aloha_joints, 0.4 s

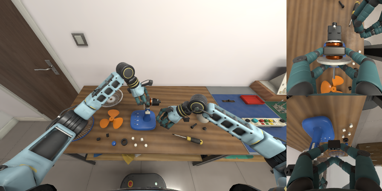R joints 31 56 -44 124 -101 66 60, 400 -95 191, 9 60 -80, -99 16 0, 21, tips 19 -19 129, 19 19 130, -19 4 125, -19 -5 125. L joints 55 14 -47 88 65 -97 55, 502 -11 242, 0 -40 -92, -100 0 0, 46, tips 19 31 130, 19 -31 131, -19 -17 128, -19 16 128. Torso joints 780. Base. Head 0 47. Camera 136 -1 680, 68 0 -73, 0 -100 0
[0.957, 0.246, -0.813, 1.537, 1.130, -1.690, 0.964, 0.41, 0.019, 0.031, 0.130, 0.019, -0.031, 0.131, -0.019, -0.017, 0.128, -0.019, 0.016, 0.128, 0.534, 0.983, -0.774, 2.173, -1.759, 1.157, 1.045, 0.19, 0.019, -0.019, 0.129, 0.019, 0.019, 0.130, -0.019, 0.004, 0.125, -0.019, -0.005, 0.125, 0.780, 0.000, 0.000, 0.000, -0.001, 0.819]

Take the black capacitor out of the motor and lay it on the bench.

[0.909, 0.261, -0.801, 1.655, 1.004, -1.668, 1.297, 0.27, 0.019, 0.007, 0.123, 0.019, 0.007, 0.116, -0.019, 0.002, 0.119, -0.019, -0.002, 0.120, 0.260, 1.024, -0.898, 2.148, -1.993, 0.875, 0.982, 0.06, 0.019, 0.017, 0.108, 0.019, -0.031, 0.087, -0.019, -0.030, 0.095, -0.019, 0.030, 0.095, 0.781, 0.000, 0.000, 0.000, -0.002, 0.819]
